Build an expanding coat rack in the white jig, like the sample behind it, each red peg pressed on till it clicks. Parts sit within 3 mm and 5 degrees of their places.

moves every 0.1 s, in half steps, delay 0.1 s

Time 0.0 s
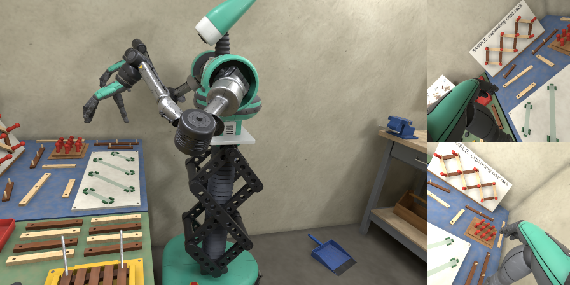C520 R389559566500600500402500483096t515488623i521606624m504606625r487607622l472604602e445575615 L416568469501600499598499517096t515512623i521394624m504394625r488393622l472396602e491555414

hold
R499496498
R497488495500502504500e495490504
R494472487499504512500e490478511
R492454479498504519500e483464519
R492440473496506524500e476450525
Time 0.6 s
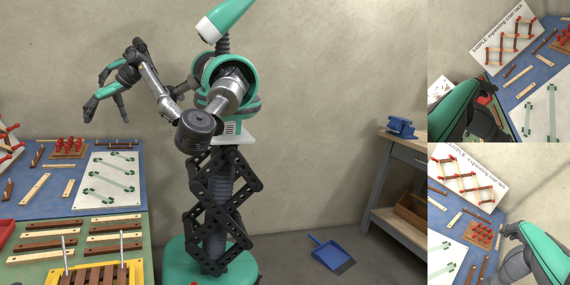C520 R388553564493600499401493485096t515488623i521606624m504606625r487607622l472604602e442571617 L416568469501600499598499517096t515512623i521394624m504394625r488393622l472396602e491555414

R492428469494508529500e475436532
R495422467491510533500e479422539
R499420470488510535500e486414544
R496504502499500498500
hold
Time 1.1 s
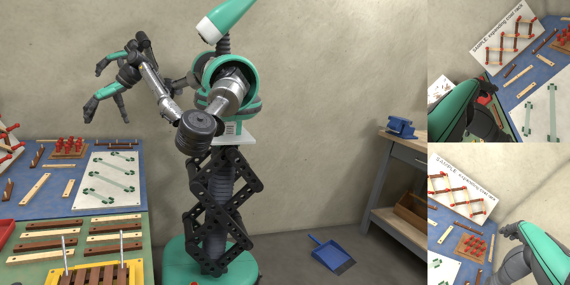C520 R387546560482598498402482488096t515488623i521606624m504606625r487607622l472604602e440564620 L416568468501600500598499517096t515512623i521394624m504394625r488393622l472396602e491555414

hold
hold
hold
B499502500
B494507500
B487514500
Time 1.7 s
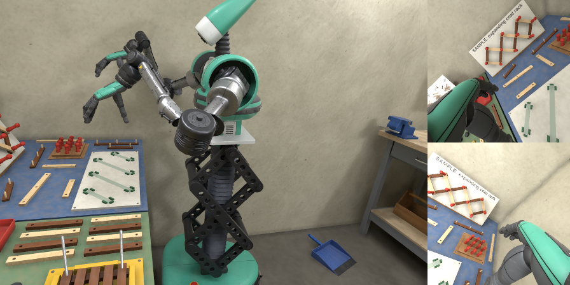C520 R387546560483598498402483488096t515488623i521606624m504606625r487607622l472604602e440564619 L416568468501600499598499517096t515512623i521394624m504394625r488393622l472396602e492555413

B480521500
B475527500
B470532500
B468535500
B468535500
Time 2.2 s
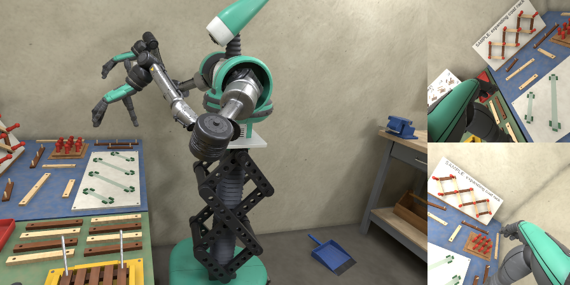C520 R401546549483598498402483488096t515488623i521606624m504606625r487607622l472604602e456564607 L430568457501600499598499517096t515512623i521394624m504394625r488393622l472396602e507555402

B469533500
B472530500
R499500503 B477525500
B484518500
B490510500
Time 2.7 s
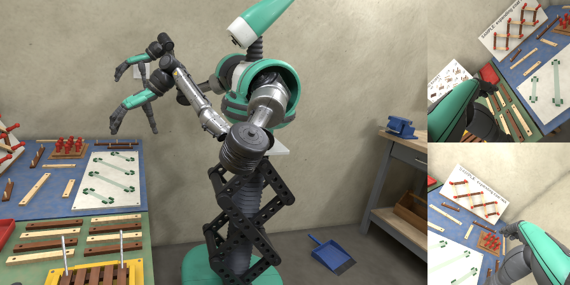C520 R418546536482598498402482488096t515488623i521606624m504606625r487607622l472604602e471564596 L448568444501600500598500517096t515512623i521394624m504394625r488393622l472396602e523555390

hold
hold
hold
L500500500
hold
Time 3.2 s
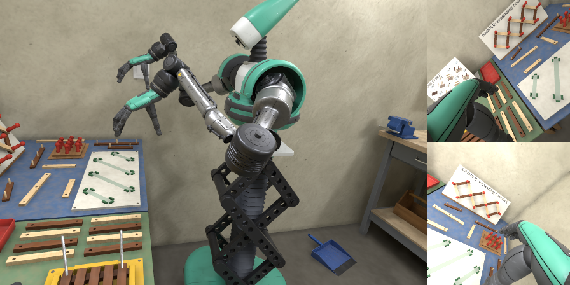C520 R419546535483598498402483488096t515488623i521606624m504606625r487607622l472604602e472564595 L448568444501600499598499517096t515512623i521394624m504394625r488393622l472396602e524555389

hold
hold
hold
hold
R500502500
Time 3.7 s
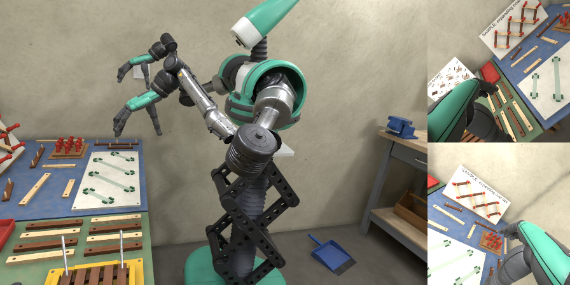C520 R419546535483598498402483488096t515488623i521606624m504606625r487607622l472604602e472564595 L449568444501600499598499517096t515512623i521394624m504394625r488393622l472396602e524555389

R502510499501500497500
R504524500502498495500e507516497
R504538500503498492500e513526496
R505550502502498490500e517532494
R508562503503498488500e523538493
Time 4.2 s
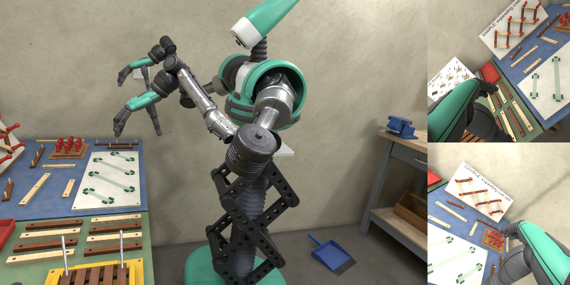C520 R420552535487599499402487487096t515488623i521606624m504606625r487607622l472604602e474568594 L449568444501600500598499517096t515512623i521394624m504394625r488393622l472396602e524555389

R514576502506498484500e530546492
R520584504507498481500e537548494
R525596506506496480500e546554494
R533606509505496478500e555560494
R543614511507496477500e563560492
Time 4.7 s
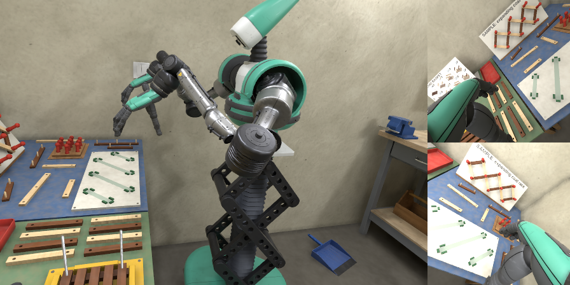C520 R425574536503600503401503484096t515488623i521606624m504606625r487607622l472604602e485582593 L449568444501600500598499517096t515512623i521394624m504394625r488393622l472396602e524555389

R552616515508496474500e574558492
R562620519509498472500e582554492
R573624523510498469500e590550493
R585624526511498468500e597544494
R596620529510498466500e606538494
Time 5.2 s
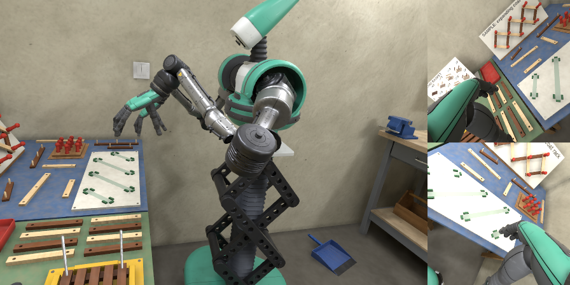C520 R441605541527596509406528483096t515488623i521606624m504606625r487607622l472604602e507595591 L449568444501600500598499517096t515512623i521394624m504394625r488393622l472396602e524555389

R607616533510498466500e613528495
R617608537510498464500e615518496
R626598542511498464500e616508498
R633590543511498464500e615498496
R637578545512498465500e615488496
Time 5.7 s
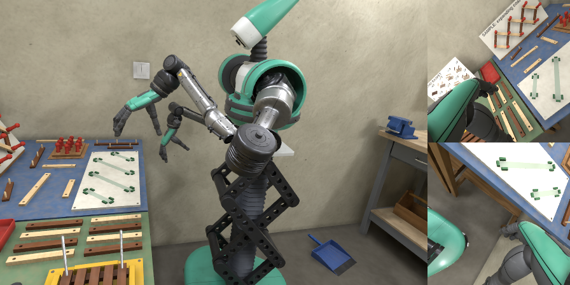C520 R472632551555581518420558485096t515488623i521606624m504606625r487607622l472604602e537599590 L449568444501600500598499517096t515512623i521394624m504394625r488393622l472396602e524555389

R640566546512498465500e611478496
R640552546512498465500e604470495
R639540545512496465500e597464494
R634528545511496468500e589458495
R626518542510498469500e580456495
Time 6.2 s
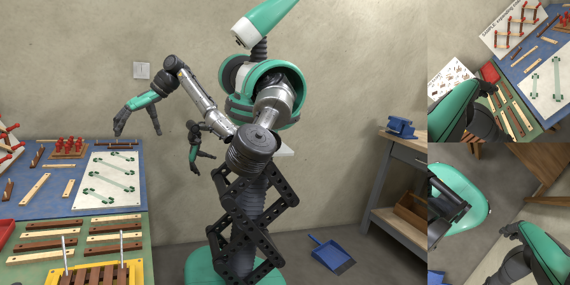C520 R509646563577559526441580491096t515488623i521606624m504606625r487607622l472604602e564591588 L449568444501600500598499517096t515512623i521394624m504394625r488393622l472396602e524555389

R616510540510498471500e571454495
R606502536509498473500e559456494
R593496533508498476500e551458496
R582494527508498479500e540464496
R567492524506498484500e533466495
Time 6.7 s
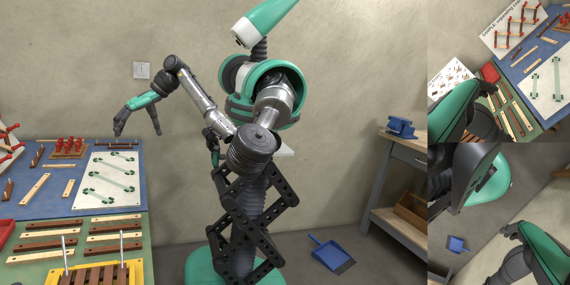C520 R537647572588537530462592497096t515488623i521606624m504606625r487607622l472604602e579580587 L449568444501600500598499517096t515512623i521394624m504394625r488393622l472396602e524555389

R552492520505498487500e530472497
R537494513505498491500e519480498
R521496508502498495500e510490497
Re504496498
hold
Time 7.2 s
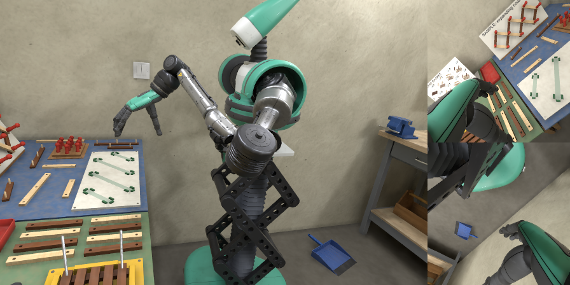C520 R548645576590528533470595499096t515488623i521606624m504606625r487607622l472604602e584575586 L449568444501600499598499517096t515512623i521394624m504394625r488393622l472396602e524555389

hold
B501499500
B506494499
R500500500 B514487497
B523479495
B530473493
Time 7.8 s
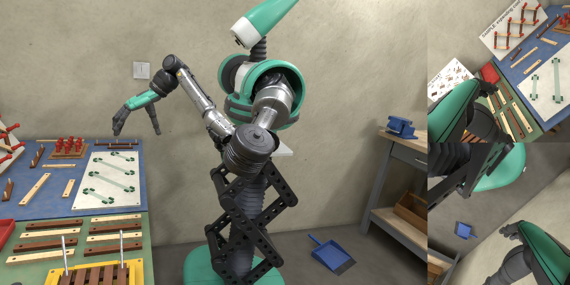C520 R545645578590529532470595500096t515488623i521606624m504606625r487607622l472604602e579575590 L445568446500600500599500517096t515512623i521394624m504394625r488393622l472396602e517555393

B537467492
B541462491
B544459490
B546457489
B547457489
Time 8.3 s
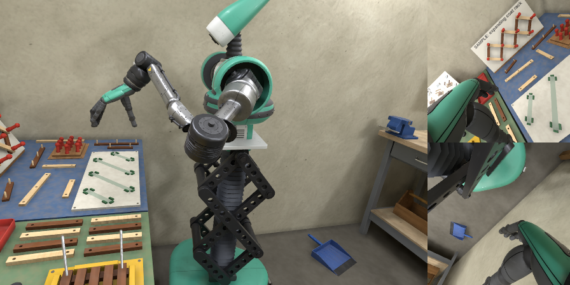C520 R523645594591528529470595500096t515488623i521606624m504606625r487607622l472604602e557575604 L419568465501600500599499514096t515512623i521394624m504394625r488393622l472396602e489555410

B545458490
B542461491
B538465492
B532471493
B525477494
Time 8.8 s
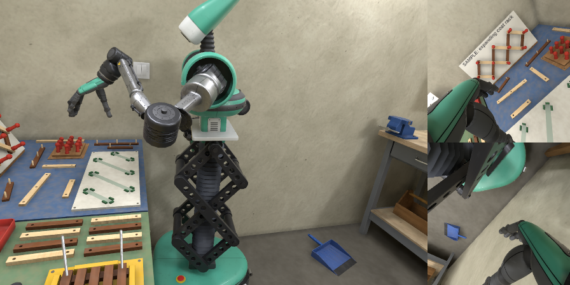C520 R501645611592528526471596501096t515488623i521606624m504606625r487607622l472604602e537575619 L393568486501600499599499510096t515512623i521394624m504394625r488393622l472396602e462555427

B517484496
B509492498
hold
hold
hold
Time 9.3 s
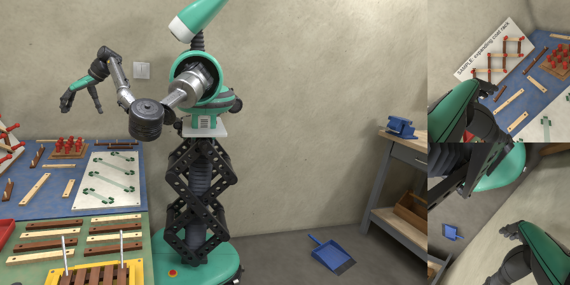C520 R495645616593528525470596502096t515488623i521606624m504606625r487607622l472604602e532575622 L386568492501600499600499509096t515512623i521394624m504394625r488393622l472396602e456555431

hold
hold
hold
Li499500500m500510500r500504501
Li497500500m500534493r500524499l501512505
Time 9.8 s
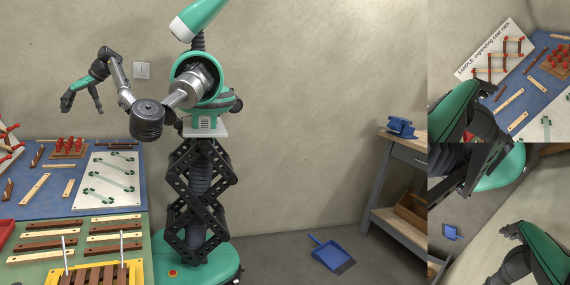C520 R495645616592528525470595502096t515488623i521606624m504606625r487607622l472604602e532575623 L386568492501600499600499509096t515512623i521394624m504394625r488393622l472396602e456555431

Li495500500m501555471r501558481l504543504
Li495500500m502550457r502561455l507563481
Lm502529460r503540449l506551455
Lm501509478r501513466
Lr501501488
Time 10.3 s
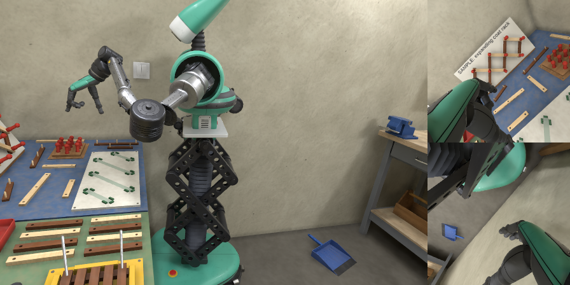C520 R496645615592528525470595502096t515488623i521606624m504606625r487607622l472604602e532575622 L386568491501600499600499509072t515512623i515395624m506456582r490460576l479462576e456555431

Lm500500495l500499492
Lr500500498l500499497
Lr500499496l500499497
Lr500499496
hold
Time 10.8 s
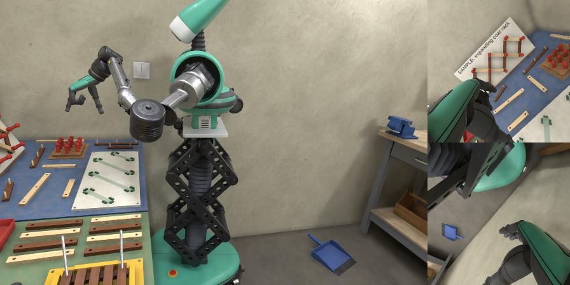C520 R496645615592528525470595502096t515488623i521606624m504606625r487607622l472604602e532575622 L386568491501600499600499509072t515512623i515395624m506456575r490460568l479461560e456555431

hold
hold
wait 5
L486516489496504502500t500497501i500509502
L469534477495506503500t500491502i500514502
L461546470492508502500t500489501i500516497
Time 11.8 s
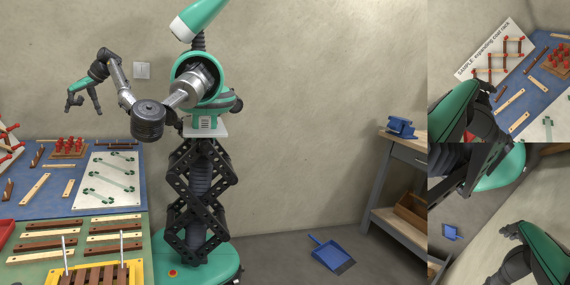C520 R496645615592528525470595502096t515488623i521606624m504606625r487607622l472604602e532575622 L383571489500600498600500507065t515509624i515402625m506456575r490460566l479461560e458556431

L459544471493508503500t500489500i500512493
L460544472493508503500t500491498i500511486
L460544477493508503500t500491493i501511485
L461546479493508503500t500488486i501510490
L459546480493508503500t500489484i501510495
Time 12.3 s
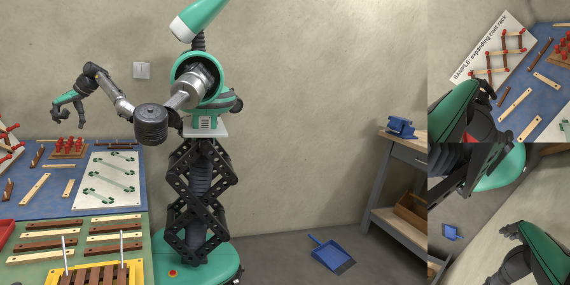C520 R496645615592528525470595502096t515488623i521606624m504606625r487607622l472604602e532575622 L373583482498600491600502500037t516491618i516423609m506456575r490460566l479461560e459558431

L457546480492508502500t500489488i500503499
L456544481493508503500t501489494i501505499
L456544483491508504500t500495499i501506498m500500499r500500499l500500499
L457544485491508504500t500500499i500502500l500501500
L456544488492508502500t501499500i500500501
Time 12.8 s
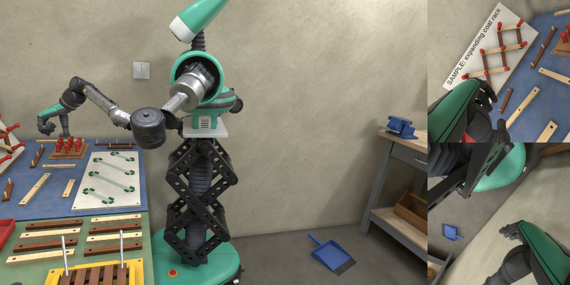C520 R496645615592528525470595502096t515488623i521606624m504606625r487607622l472604602e532575622 L361595478495599484600503492020t516479607i517432607m506456574r490460566l479461559e456562434

L455546488492508502500
L455546488493508503500t501497500m500500501
L455544490493508503500t500497499i500503499
L454544491492508502500t500498500i500500499
L453544494490508503500
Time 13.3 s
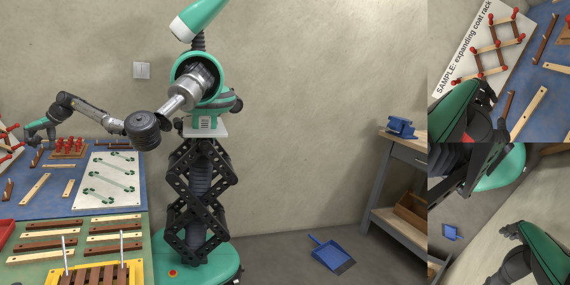C520 R496645615592528525470595502096t515488623i521606624m504606625r487607622l472604602e532575622 L349607475493597478599503484017t517476606i517432607m506456574r490460566l478461560e451566440

L454546496490508503500i500499500
L454546497492508502500
L453544500493506503500
L454544502493506503500
L453542505492508502500
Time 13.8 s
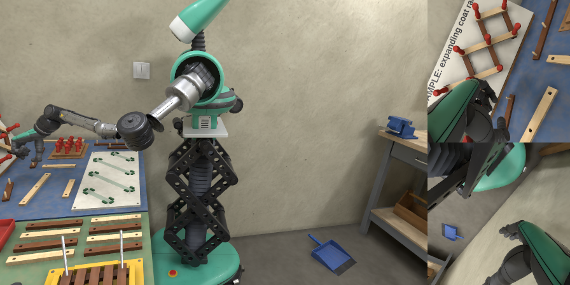C520 R496645615592528525470595502096t515488623i521606624m504606625r487607622l472604602e532575622 L337619474490595472597503478017t517476607i517431607m506456575r490460566l478461560e443569449

L452542505492508502500
L451544508492508502500
L453544509492508502500
L461542507494506501500
L471536505495504503500
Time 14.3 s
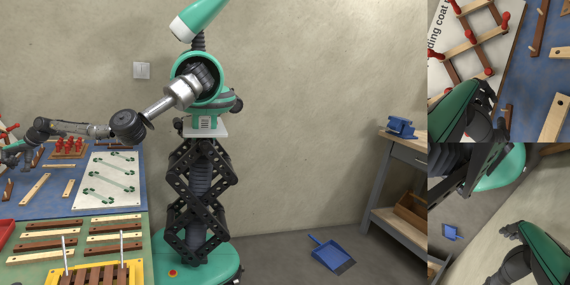C520 R496645615592528526470595502096t515488623i521606624m504606625r487607622l472604602e532575622 L325630475489593466596501471017t517476607i517431607m506456575r490460566l478461560e434570461

L486522502
L495508503
hold
hold
L498514496
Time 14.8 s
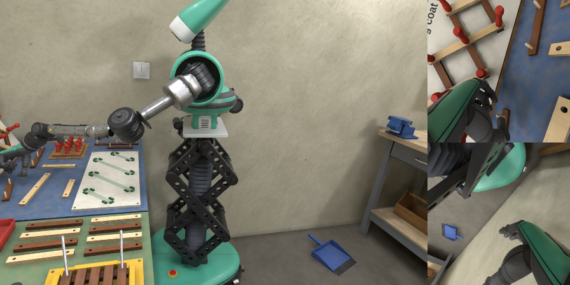C520 R496645615592528525470595502096t515488623i521606624m504606625r487607622l472604602e532575622 L323633476487593465595502470017t517476607i517431607m506456575r490460566l478461560e432570464

L497528495
L496536497
L497534499500498500500
L499530498
L502522499500500500500
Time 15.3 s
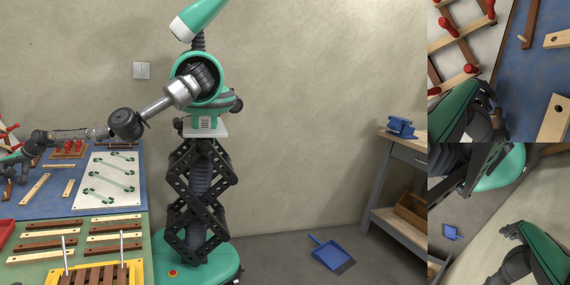C520 R496645615592528525470595502096t515488623i521606624m504606625r487607622l472604602e532575622 L323641475488593465596501471017t517476607i517431607m506456575r490460566l478461560e430572469

L504512494
L507508488
L512508479i500500501
L516506473t500502501
L519506466e516500468
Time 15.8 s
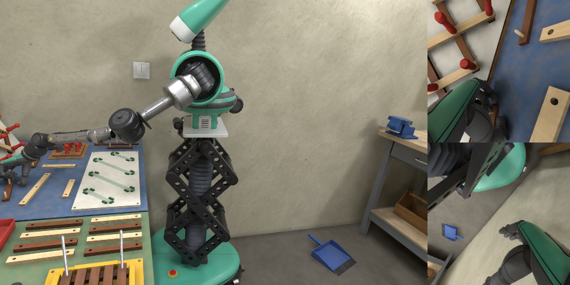C520 R496645616592528525470595502096t515488623i521606624m504606625r487607622l472604602e532575622 L324642472487593465595502470016t517474606i517431607m506456575r490460566l478461560e432572466

L519508465
L518508467
L515508475t500502501
hold
L505508491i499500501
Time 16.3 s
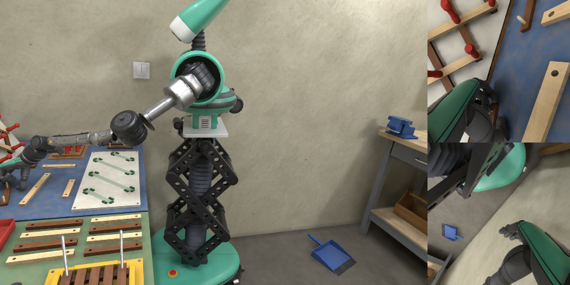C520 R496645616592528525470595502096t515488623i521606624m504606625r487607622l472604602e532575622 L327642466487593465595502470017t517475606i517431607m506456575r490460566l478461560e435572461

hold
Lt501502502
L505504496
L508484494502496499500
L513466494504490500500
L522460494511482504500t500500499
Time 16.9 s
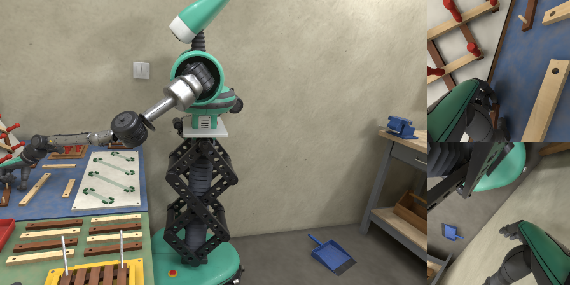C520 R495645615592528526470595502096t515488623i521606624m504606625r487607622l472604602e532575622 L329639465488593466596502473019t518477608i517430608m506456575r490460566l478461560e437572458

L534472497516474506500i500500499
L538484495520468504500t499499499
L534490493520466504500
L531494490519466502500
L527496487519466502500
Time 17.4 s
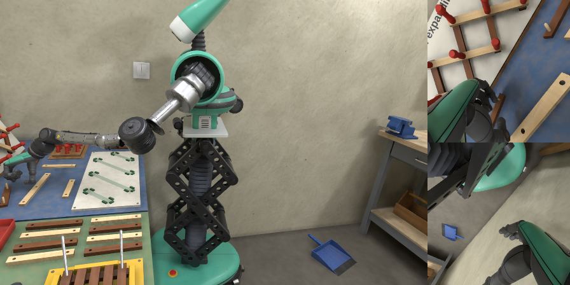C520 R496645615592528525470595502096t515488623i521606624m504606625r487607622l472604602e532575622 L337634464492597478600508501018t517476607i517430608m506456575r490460566l478461560e446575451

L522496485518466500500
L516496481518466500500
L508496476517466499500
L500496471517466499500e492496502
L480494463516468497500
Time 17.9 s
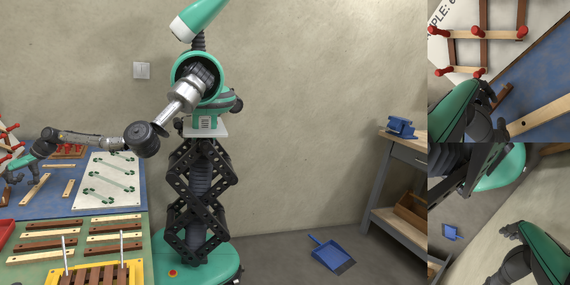C520 R496645615592528525470595502096t515488623i521606624m504606625r487607622l472604602e532575622 L341633459496600492594506533018t517476607i517430608m506456575r490460566l478461560e448576451

L463492455513472496500
L460500462510480497500
L467508472504488498500
L481508484
L493502495
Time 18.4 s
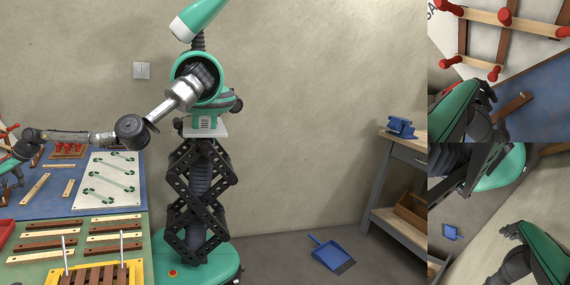C520 R496645615592528525470595502096t515488623i521606624m504606625r487607622l472604602e532575622 L333634451500600500588501548018t517476607i517430608m506456575r490460566l478461560e439573457

L500500500
hold
L498504501
L495520503501496502500
L490538507499494503500
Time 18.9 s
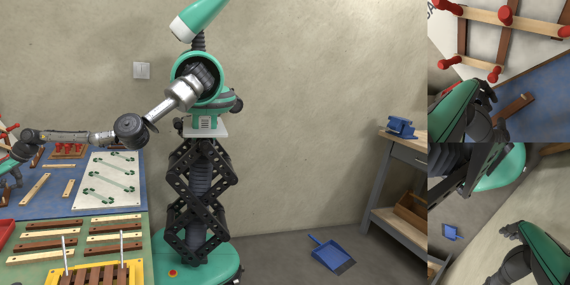C520 R496645615592528525470595502096t515488623i521606624m504606625r487607622l472604602e532575622 L332636451499600499588501548018t517476607i517430608m506456575r490460566l478461560e438573458

L492540506
L495532504
L500516500
hold
hold
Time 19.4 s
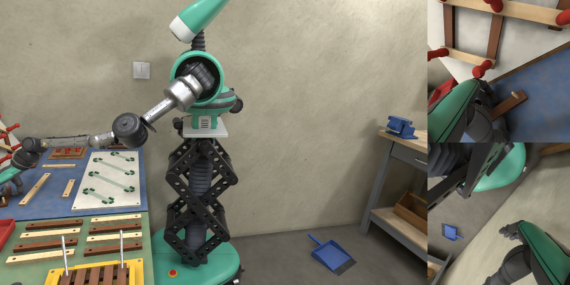C520 R496645615592528525470595502096t515488623i521606624m504606625r487607622l472604602e532575622 L331642452498600499587502550018t517476606i517430608m506456575r490460566l478461560e436574462

hold
L500504500
L500506500
L500500500t501499500
hold
hold
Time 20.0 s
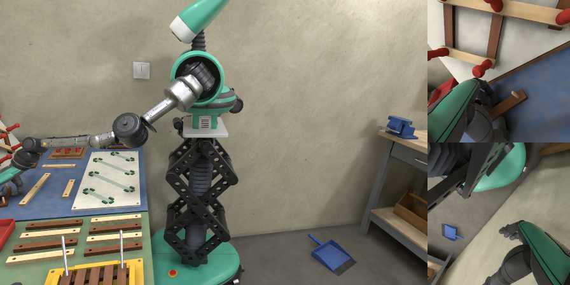C520 R496645615592528525470595502096t515488623i521606624m504606625r487607622l472604602e532575622 L331642452498600499587502550017t517475606i517430608m506456575r490460566l478461560e436574462

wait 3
Lt500499500i500502500
Lt500496500i500505500
hold
Lt500496500i500505500
Li500505500
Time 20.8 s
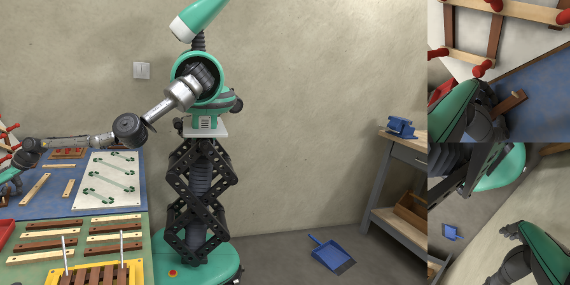C520 R496645615592528525470595502096t515488623i521606624m504606625r487607622l472604602e532575622 L331642452498600499587502550011t517472606i517435608m506456575r490460566l478461560e436574462

Li500505500
Lt500498500i500505500
Lt500501500i500501500
L500500500t500499499i500502499m500500498r500500499l501499498
L500498500m500500497r500500497
L500492500t501497499i501503499m500500497l501500497
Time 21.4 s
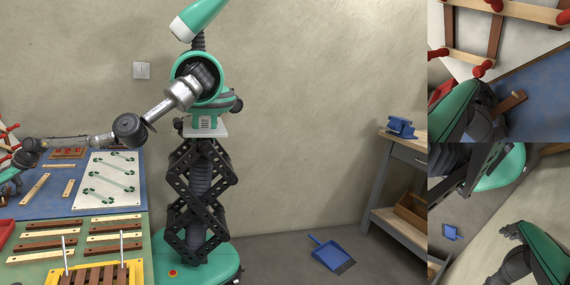C520 R496645615592528525470595502096t515488623i521606624m504606625r487607622l472604602e532575622 L331642452498600499587502550008t517471606i518438608m506456574r490460565l479461559e436574462

L499484498m500500497r500500497l500500497
L499478498m500500497r500500497
L500476500m500500497
L500476500t499499499i500504498m500500497r500499498l500499499
L500484500
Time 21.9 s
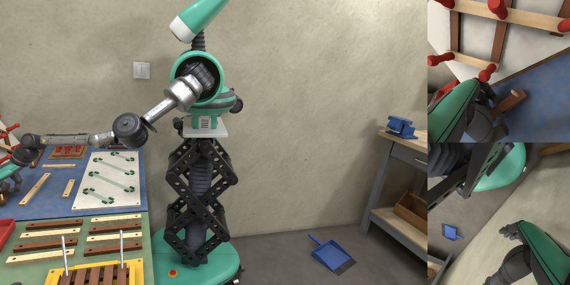C520 R496645615592528525470595502096t515488623i521606624m504606625r487607622l472604602e532575622 L331638452498600499587502550007t518469606i518438608m506456569r490460561l479461555e437573460

hold
L500498500
hold
hold
L514490502500496500500
L533480504500492500500
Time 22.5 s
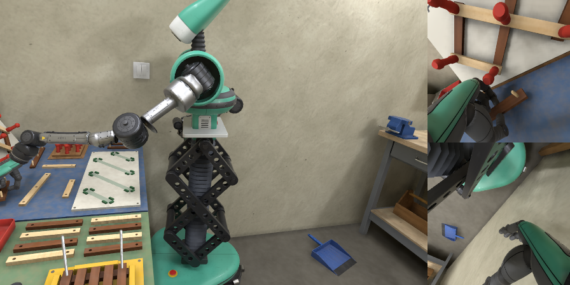C520 R496645615592528525470595502096t515488623i521606624m504606625r487607622l472604602e532575622 L331636452498600499587502550007t518470606i518438608m506456567r490459560l479460555e438574459

L562480508502488499500
L587490511502484499500
L604498514502480499500
L610500516501478497500e580512453
L612500517501476497500e575504458
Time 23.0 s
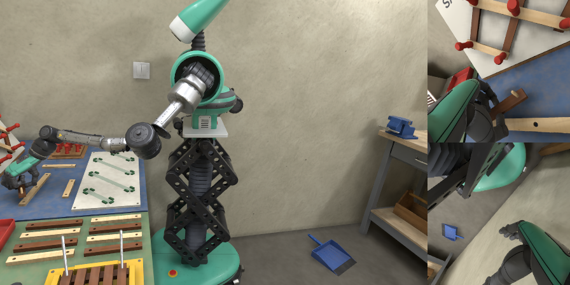C520 R496645615592528525470595502096t515488623i521606624m504606625r487607622l472604602e532575622 L351633454498600499579502561007t518470606i518438608m506456567r490459560l479460555e456579447

L612500517501476497500
L612500515501478497500
L612500515501478497500
L612500515501476497500
L612502517501476497500e559482474
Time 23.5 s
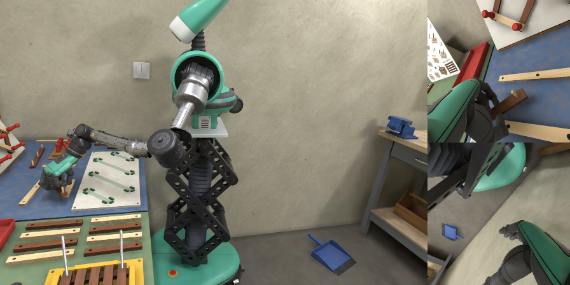C520 R496645615592528525470595502096t515488623i521606624m504606625r487607622l472604602e532575622 L379632458498600499565502576007t518470606i518438608m506456567r490459560l479460555e475578438

L610502516500478496500
L604502514498480496500
L583508511499484498500
L557516508501488497500
L529516504501492497500
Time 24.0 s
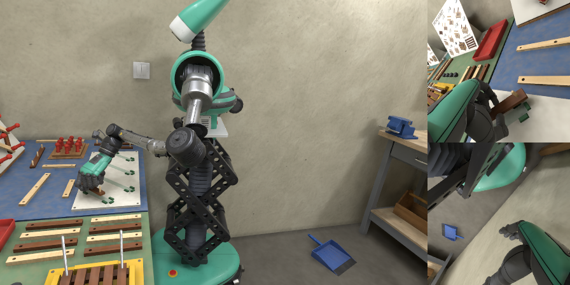C520 R496645615592528525470595502096t515488623i521606624m504606625r487607622l472604602e532575622 L404633462499600498551502586007t518470606i518438608m506456567r490459560l479460555e486573434

L510512502
hold
hold
hold
hold
L502502499
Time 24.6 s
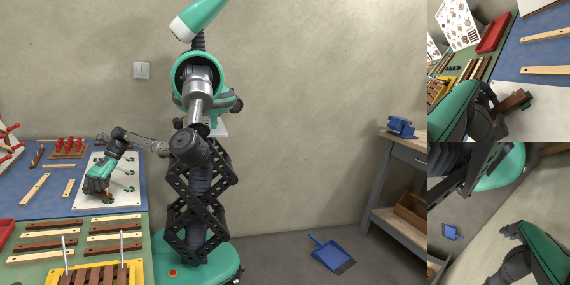C520 R496645615592528525470595502096t515488623i521606624m504606625r487607622l472604602e532575622 L407635462500600498549501587007t518470606i518438608m506456567r490459560l479460555e487574434

L502504499
L502508499
L502510499498500501500
L500510500
L499510498
